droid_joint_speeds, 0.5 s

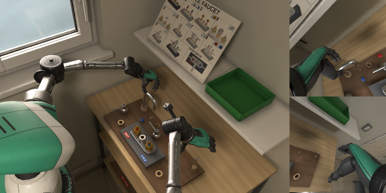R joints 101 17 -87 84 -118 82 -112, 570 27 327, 0 0 -100, 100 0 0, 96, tips 15 -12 123, 21 106 124, 4 106 125, -13 107 122, -28 104 102. L joints 86 78 -88 88 70 -51 32, 553 480 205, 1 -1 -100, -97 -25 -1, 36, tips 15 -21 124, 23 -72 125, 6 -72 125, -10 -40 67, -21 -39 60. Torso joints 303. Base. Camera 195 -479 1237, 22 65 -73, 95 -31 2

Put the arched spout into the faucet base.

[0.00, 0.00, 0.00, 0.00, 0.00, 0.00, 0.00, 0.00, 0.000, 0.000, 0.000, 0.000, 0.000, 0.000, 0.000, 0.000, 0.000, 0.000, 0.000, 0.000, 0.000, 0.000, 0.000, -0.02, -0.02, -0.01, 0.01, -0.10, -0.02, 0.14, 0.63, 0.000, 0.000, 0.000, 0.000, 0.000, 0.000, 0.000, 0.000, 0.000, 0.000, 0.000, 0.000, 0.000, 0.000, 0.000, 0.000, 0.000, 0.000, 0.000]
